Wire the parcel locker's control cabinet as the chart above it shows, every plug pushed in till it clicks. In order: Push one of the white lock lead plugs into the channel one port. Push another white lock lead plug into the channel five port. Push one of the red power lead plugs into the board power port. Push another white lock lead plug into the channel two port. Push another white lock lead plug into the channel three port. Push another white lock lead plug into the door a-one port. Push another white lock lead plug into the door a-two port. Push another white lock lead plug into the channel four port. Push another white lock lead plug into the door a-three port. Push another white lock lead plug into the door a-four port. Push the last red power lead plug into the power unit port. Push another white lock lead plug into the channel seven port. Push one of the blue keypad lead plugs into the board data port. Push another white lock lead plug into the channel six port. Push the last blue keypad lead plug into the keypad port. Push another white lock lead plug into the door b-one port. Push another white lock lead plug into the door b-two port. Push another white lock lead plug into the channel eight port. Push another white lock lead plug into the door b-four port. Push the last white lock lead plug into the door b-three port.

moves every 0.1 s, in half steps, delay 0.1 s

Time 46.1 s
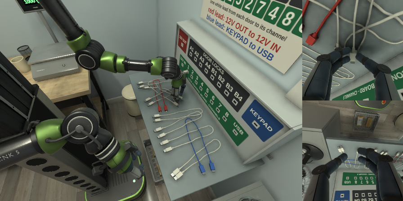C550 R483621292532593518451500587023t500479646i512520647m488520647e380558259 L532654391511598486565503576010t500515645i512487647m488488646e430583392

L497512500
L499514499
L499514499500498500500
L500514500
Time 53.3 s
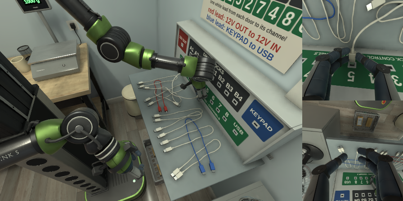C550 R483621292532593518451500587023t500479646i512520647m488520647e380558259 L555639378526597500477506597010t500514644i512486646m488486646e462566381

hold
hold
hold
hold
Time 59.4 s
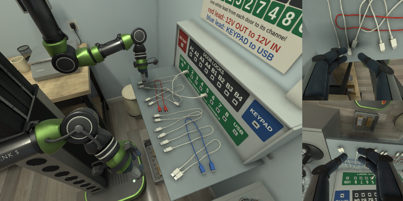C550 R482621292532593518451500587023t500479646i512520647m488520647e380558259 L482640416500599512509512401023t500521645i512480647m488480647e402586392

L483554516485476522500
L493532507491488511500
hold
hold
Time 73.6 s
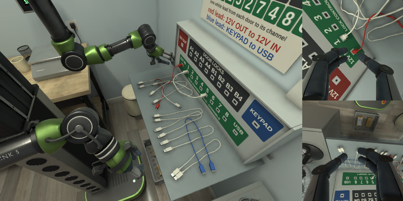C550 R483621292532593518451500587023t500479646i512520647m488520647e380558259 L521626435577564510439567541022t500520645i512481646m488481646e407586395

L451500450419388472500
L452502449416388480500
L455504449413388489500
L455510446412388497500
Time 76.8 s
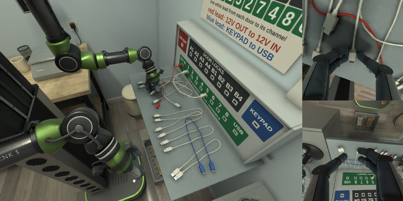C550 R483621292532593518451500587023t500479646i512520647m488520647e380558259 L495658405497600501565503424020t500519645i512482646m488482646e404586394

hold
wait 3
Lt500496500i500505500m500504500
hold
Lt500496500i500505500m500504500
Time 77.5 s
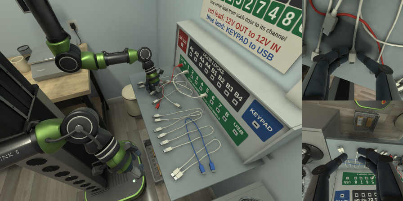C550 R483621292532593518451500587023t500479646i512520647m488520647e380558259 L495658405497600501565503424017t500518645i512484647m488483646e404586394

Lt500496500i500505500m500505500
Lt500498499i500502499m500502499
Lt500492496i500507497m500506497
L500502500t500486493i500511495m500510495
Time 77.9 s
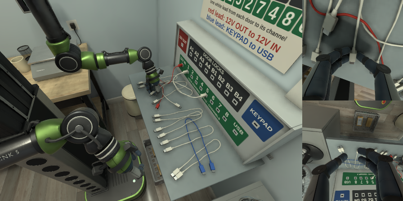C550 R483621292532593518451500587023t500479646i512520647m488520647e380558259 L495658405497600501565503424013t500516646i512486647m488486647e404586394

Lt500484493i500513495m500512495
L500500500
hold
hold
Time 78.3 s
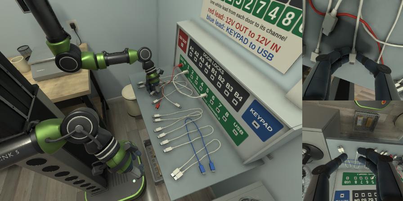C550 R483621292532593518451500587023t500479646i512520647m488520647e380558259 L495658405497600501565503424010t500514644i512487646m488486646e404586394

L499498501
L499492501501500499500
L500482503502498496500
L505470509509506489500
L514460520519518482500
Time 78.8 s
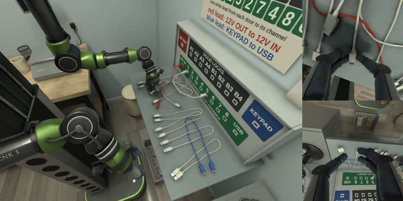C550 R483621292532593518451500587023t500479646i512520647m488520647e380558259 L495657405498600501565502424010t500514644i512487646m488486646e404586393

L522456526535540476500
L527460529550562472500
L529468528563582474500
L530476526569594477500
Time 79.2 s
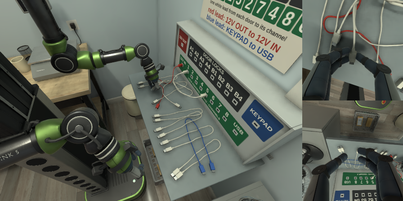C550 R483621292532593518451500587023t500479646i512520647m488520647e380558259 L498650410513597519547511413010t500514644i512487646m488486646e400586393

L532482522571600482500
L529486519571604485500
L529488516571606491500
L531488515568608496500
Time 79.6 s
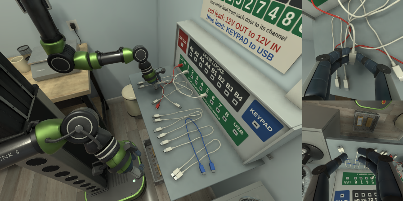C550 R483621292532593518451500587023t500479646i512520647m488520647e380558259 L504647414539583540501544410010t500514644i512487646m488486646e398585393

L532490514568610502500
L532490511566610506500
L534492510565610510500
L535490508565610516500
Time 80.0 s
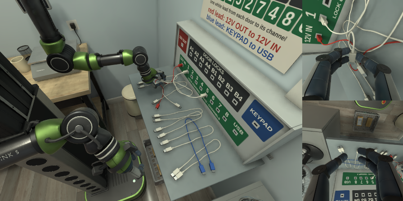C550 R483621292532593518451500587023t500479646i512520647m488520647e380558259 L509645416563568537456571446010t500514644i512487646m488486646e397585393

L537490507563610520500
L538490503563610526500
L541490500560610532500
L545488499558608536500
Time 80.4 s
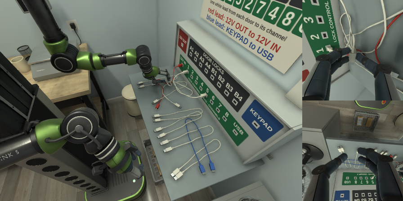C550 R483621292532593518451500587023t500479646i512520647m488520647e380558259 L516644417573565518433574506010t500514644i512487646m488486646e401586393

L548488496558606541500
L551488493557606546500t500487495i500513494
L557486490555604553500
L565484488552600558500
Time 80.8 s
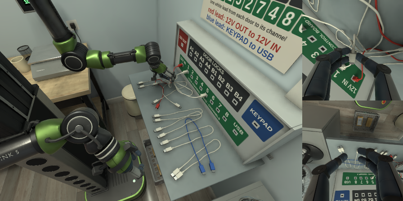C550 R483621292532593518451500587023t500479646i512520647m488520647e380558259 L523642415563578500441548565010t500514644i512487646m488486646e411586395

L577482488548590559500
L588482491538572555500
L586482496527550543500
L572484501516528529500
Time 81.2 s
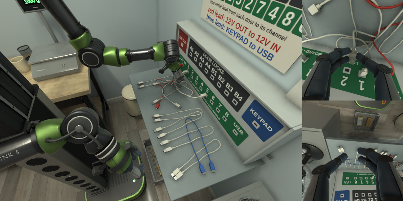C550 R483621292532593518451500587023t500479646i512520647m488520647e380558259 L535641414535594498470514594010t500514644i512487646m488486646e432582395

L548488504
hold
L508494503500502503500
L501496501500500500500
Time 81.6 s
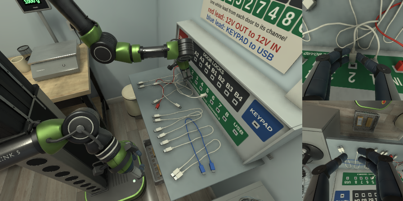C550 R483621292532593518451500587023t500479646i512520647m488520647e380558258 L543639414525597500477506597010t500514644i512487646m488486646e447577395

hold
hold
hold
L504502504499496501500
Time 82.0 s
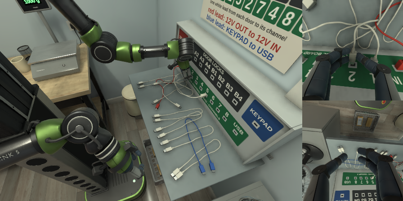C550 R483621292532593518451500587023t500479646i512520647m488520647e380558259 L543639414525597500477506597010t500514644i512487646m488486646e447576395

L508506506496492504500
L511504509
L511502506
L513500505
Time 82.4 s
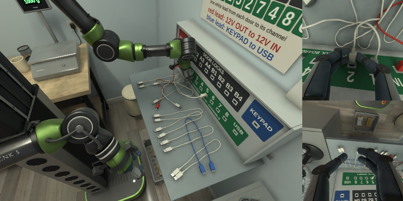C550 R483621292532593518451500587023t500479646i512520647m488520647e380558259 L545640415524597499474507596010t500514644i512487646m488486646e450575396

L511498503
L513496505
L510498505
hold
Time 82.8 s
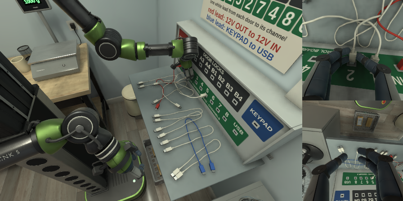C550 R483621292532593518451500587023t500479646i512520647m488520647e380558259 L546640416523597499474507596010t500515644i512487646m488487646e452574396

L507498502
hold
hold
hold
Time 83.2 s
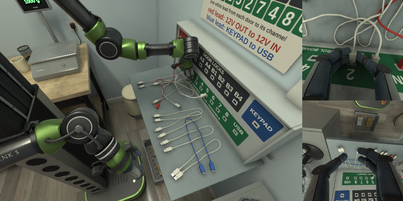C550 R483621292532593518451500587023t500479646i512520647m488520647e380558259 L547640416523597499474507596010t500515644i512487646m488487646e453573396

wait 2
L504498502
Lt500479490i500519491m500518492
L511498503t500474486i500523489m500522490
L518498505i500523488
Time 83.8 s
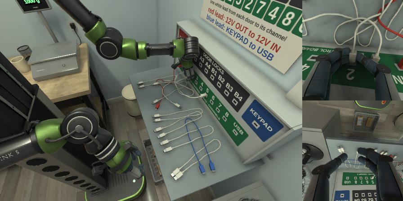C550 R483621292532593518451500587023t500479646i512520647m488520647e380558259 L547640416523597499474507596010t500514644i512487646m488487646e454573396

L525498509t500474486
L528498509
L528498509500498497500
L521498508t500473485i500522489
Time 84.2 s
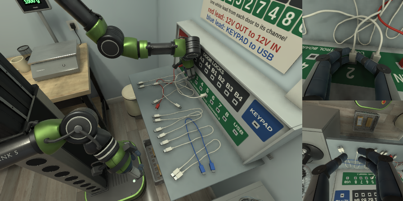C550 R482621292532593518451500587023t500479646i512520647m488520647e380558259 L549640416522597499474507596009t500514644i512487646m488487645e456571396

L511498503
L501498501
L500498500
L500498500
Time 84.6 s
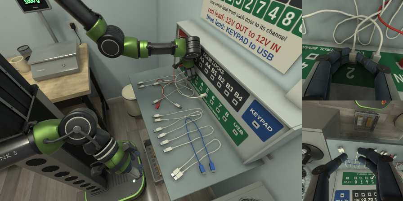C550 R482621292532593518451500587023t500479646i512520647m488520647e380558259 L549640416523597499473507596009t500514644i512487646m488487646e456571396

L500498500
hold
hold
hold
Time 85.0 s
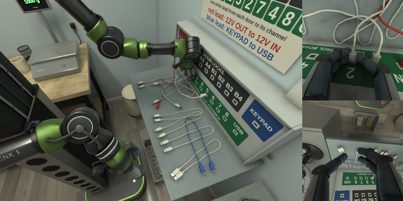C550 R483621292532593518451500587023t500479646i512520647m488520647e380558259 L548640416523597499473507596009t500514644i512487646m488487646e455572396

L500498500t500479490i500517493m500517493
L497496500500500497500t500493497i500506498m500506498
L493486498500500492500t500501500i500499500m500499500
L483474497499500482500t500502500i500498500m500498500
L456456492494490464500t500503500i500497500m500497500
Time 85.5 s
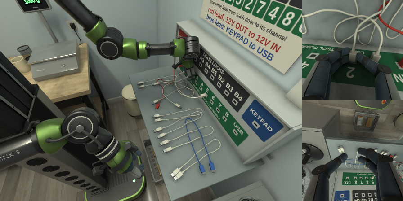C550 R483621292532593518451500587023t500479646i512520647m488520647e380558259 L548639416526597499473508596013t500516644i512486646m488485646e454573396

L425442488486474450500
L403446487468446440500i500497500m500497500
L394454490451420436500t500502501i500497500
L395468494437400441500t500502501i500497500m500498500
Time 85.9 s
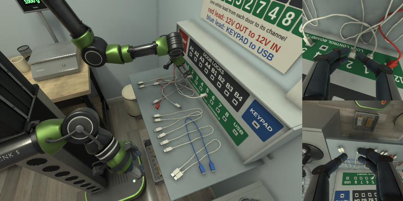C550 R483621292532593518451500587023t500479646i512520647m488520647e380558258 L539631414550587497462525589018t500518644i512483646m488483646e435581396

L400478496429390448500t500502501m500498500
L405486499426384460500
L407492500425382469500t500502500
L408496501424378478500
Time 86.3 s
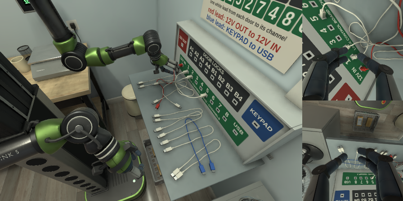C550 R483621292532593518451500587023t500479646i512520647m488520647e380558259 L524627414572569505435565540022t500520645i512481646m488481646e412586395

L408498504425378488500t500501500
L409502506425376496500
L409506509426376503500
L411510510427376513500
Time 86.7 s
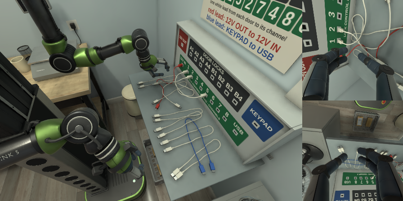C550 R482621292532593518451500587023t500479646i512520647m488520647e380558259 L508627415565571527442569458023t500521645i512481646m488481646e398585393

L412516511429376520500
L413522513430378530500
L413532516431378537500
L413546521432382547500
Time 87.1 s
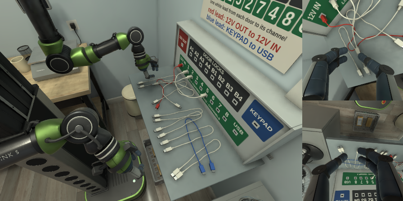C550 R483621292532593518451500587023t500479646i512520647m488520647e380558259 L494631417534589530481537409023t500521645i512481646m488480646e397585391

L416562524435390556500
L427582522443414556500
L443594518456440552500
L464584512472466540500
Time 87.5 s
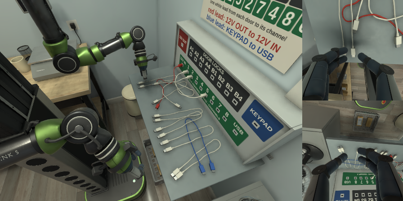C550 R483621292532593518451500587023t500479646i512520647m488520647e380558259 L482641420499600509522509403023t500521645i512481646m488480646e401586392

L481564507482482528500
L490538501
L494518500496498507500
hold
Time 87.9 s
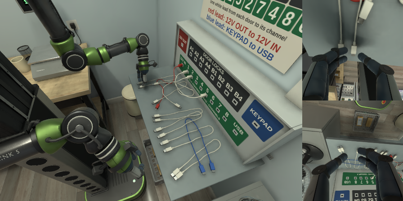C550 R483621292532593518451500587023t500479646i512520647m488520647e380558259 L478651421483599498532503405023t500521645i512481646m488480646e408586395

hold
L500500500
hold
L500502500t500498500i500501500m500501500
L501510499500498500500t500497499i500503499m500502499
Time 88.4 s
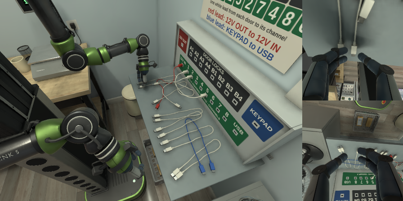C550 R483621292532593518451500587023t500479646i512520647m488520647e380558259 L478651421483598497531503405023t500521645i512481646m488481646e408586396

L502522496501496501500t500499500i500501500m500501500
L502534496t500496499i500504499m500503499
L500538497t500500501i500500501m500500501
L500534500501498499500t500496499i500503499m500502499
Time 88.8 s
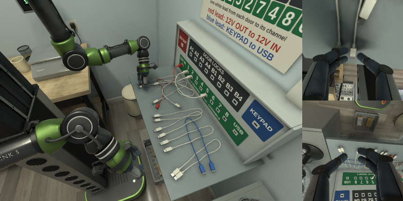C550 R483621292532593518451500587023t500479646i512520647m488520647e380558259 L478655420482598498533504406017t500518644i512483646m488483646e409586396

L500526500t500502501i500498501m500499501
hold
hold
hold
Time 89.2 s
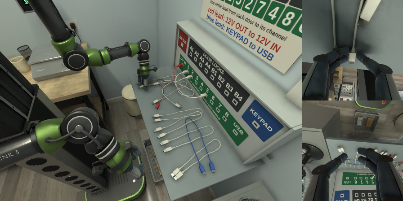C550 R482621292532593518451500587023t500479646i512520647m488520647e380558259 L479658420483598498534504406018t500518645i512484646m488482646e409586396

Li500497501
Lt500503501i500496501
Li500496502
hold
L497502500t500504501i500495502
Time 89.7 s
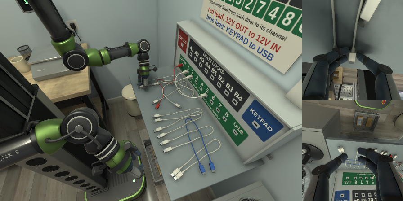C550 R482621292532593518451500587023t500479646i512520647m488520647e380558259 L479658420483599498534504406018t500518645i512484646m488481647e409586396

L496498498t500504502
hold
L496500498i500495502
L496504498i500497501
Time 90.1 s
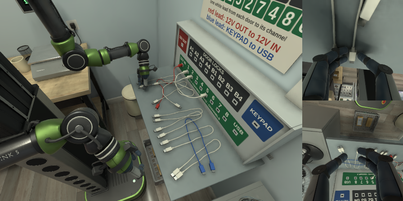C550 R483621292532593518451500587023t500479646i512520647m488520647e380558259 L478658420483599498534504406022t500520646i512481647m488481647e409586396

L496506498
Lt500501500
L496508498499500501500i500499500
hold
Lt500501500
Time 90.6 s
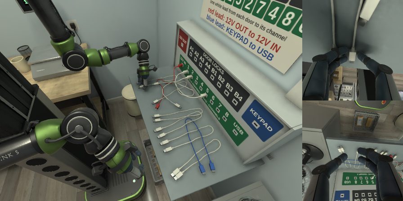C550 R483621292532593518451500587023t500479646i512520647m488520647e380558259 L478658420483599498534504406022t500520646i512480647m488481647e409586396

Li500500501
hold
Lt500496500i500504500m500504500
Lt500495500i500505500m500505500
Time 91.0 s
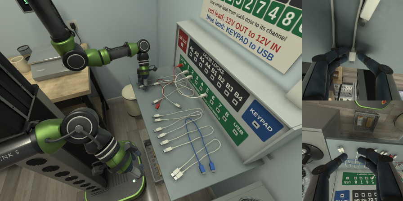C550 R483621292532593518451500587023t500479646i512520647m488520647e380558259 L478658420483599498534504406022t500520646i512480647m488481647e409586396

Lt500494500i500506500m500505500
Lt500494500m500505500
Lt500499500i500505500m500501500
Li500505500
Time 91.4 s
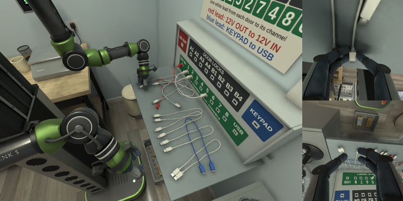C550 R482621292532593518451500587023t500479646i512520647m488520647e380558259 L478658420483599498534504406014t500516646i512483647m488485647e409586396

Li500506500
Lt500492498i500505499m500506498
Lt500486494i500509497m500511496
Lt500481491i500513495m500515494
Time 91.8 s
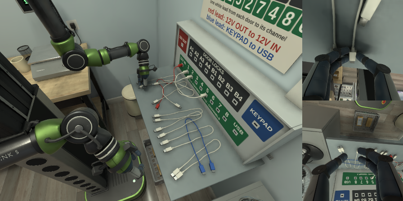C550 R482621292532593518451500587023t500479646i512520647m488520647e380558259 L478658421483599498534504406013t500516646i512484647m488485647e409586396

Lt500483492
Li500514495m500515494
hold
hold
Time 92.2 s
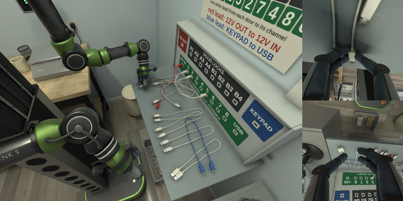C550 R482621292532593518451500587023t500479646i512520647m488520647e380558259 L478658421483599498534504406010t500513645i512484646m488486647e409586396

L499502499
L499490499500500497500
L500474497505502490500
L510444499512506481500t500488495i500512496m500514495
